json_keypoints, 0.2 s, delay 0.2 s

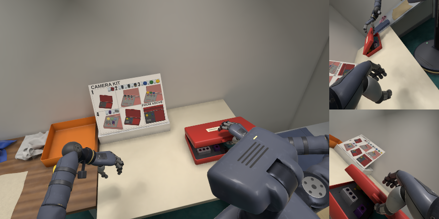R 501 -269 163, 60 13 -79, 77 18 62, 61, tips 15 8 124, 21 84 126, 4 84 125, -13 84 121, -28 86 109. L 524 305 173, 0 0 -100, 2 100 0, 41, tips 15 -19 124, 21 -75 125, 4 -75 125, -13 -74 122, -27 -77 110. Base. Camera -77 249 977, 72 -26 -64, -39 -92 -7
{"right": {"points": [428.6, -284.4, 257.3, 469.9, -276.2, 137.9, 532.0, -261.8, 187.8], "thumb": [15.5, 7.6, 124.4], "index": [20.9, 83.8, 125.7], "middle": [3.5, 83.6, 125.3], "ring": [-12.5, 84.2, 121.4], "little": [-27.9, 86.4, 109.1]}, "left": {"points": [523.4, 304.5, 293.4, 524.5, 334.8, 173.4, 523.1, 274.2, 173.4], "thumb": [15.2, -19.1, 124.5], "index": [21.3, -74.7, 125.2], "middle": [4.0, -74.7, 125.2], "ring": [-12.6, -74.4, 121.9], "little": [-27.5, -77.4, 109.6]}, "base": [0.0, 0.0, 0.000]}

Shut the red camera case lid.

{"right": {"points": [422.7, -285.5, 246.9, 467.7, -275.3, 129.7, 525.1, -260.4, 178.0], "thumb": [14.6, 12.4, 124.4], "index": [20.8, 83.3, 125.7], "middle": [3.6, 83.1, 125.3], "ring": [-12.5, 84.4, 121.4], "little": [-27.6, 85.8, 109.5]}, "left": {"points": [523.8, 304.4, 293.2, 524.9, 334.9, 173.2, 523.4, 274.0, 173.2], "thumb": [15.1, -18.8, 124.0], "index": [21.4, -75.0, 125.1], "middle": [4.1, -75.2, 125.3], "ring": [-12.6, -74.5, 121.8], "little": [-27.4, -77.4, 109.6]}}
